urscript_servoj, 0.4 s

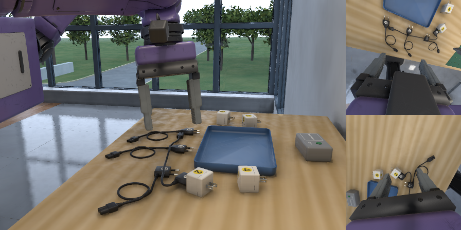R joints 116 42 73 94 59 114 86, 551 -226 148, 12 -18 -98, -96 -26 -7, 70. L joints 141 28 60 94 -15 -92 81, 478 67 248, 5 -19 -98, 0 -98 19, 94. Torso joints 651. Camera 603 -741 302, -10 96 -27, 100 10 -2
servoj([2.0263, 0.7398, 1.2757, 1.6352, 1.0355, 1.9920, 1.4950]) # right
rq_move(65) # right
servoj([2.4613, 0.4939, 1.0556, 1.6447, -0.2585, -1.6134, 1.4071]) # left
rq_move(0) # left
set_torso([0.651])

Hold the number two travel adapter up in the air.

servoj([1.9718, 0.6951, 1.2617, 1.6256, 1.0436, 1.8609, 1.2599]) # right
